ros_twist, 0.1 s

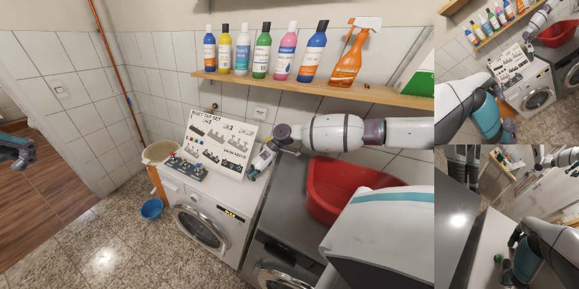R 471 -511 43, 24 2 -97, -3 100 1, 19, tips 24 31 133, 25 86 135, 9 54 93. L 581 179 398, 0 0 -100, -35 94 0, 28, tips 24 -24 133, 25 -92 135, 9 -54 93. Base. Head -37 37. Camera 178 -53 622, 64 -48 -60, -60 -80 0

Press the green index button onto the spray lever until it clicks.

right_twist: {linear: {x: 0.003, y: 0.006, z: -0.013}, angular: {x: 0.00, y: 0.00, z: 0.00}}
right_gripper: {position: 0.019}
right_thumb: {thumb_x: 0.000, thumb_y: 0.000, thumb_z: 0.000}
right_index: {index_x: 0.000, index_y: 0.000, index_z: 0.000}
right_middle: {middle_x: 0.000, middle_y: 0.000, middle_z: 0.000}
left_twist: {linear: {x: 0.000, y: 0.000, z: 0.000}, angular: {x: 0.00, y: 0.00, z: 0.00}}
left_gripper: {position: 0.028}
left_thumb: {thumb_x: 0.000, thumb_y: 0.000, thumb_z: 0.000}
left_index: {index_x: 0.000, index_y: 0.000, index_z: 0.000}
left_middle: {middle_x: 0.000, middle_y: 0.000, middle_z: 0.000}
cmd_vel: {linear: {x: 0.000, y: 0.000}, angular: {z: 0.00}}
head: {pan: 0.00, tilt: 0.00}
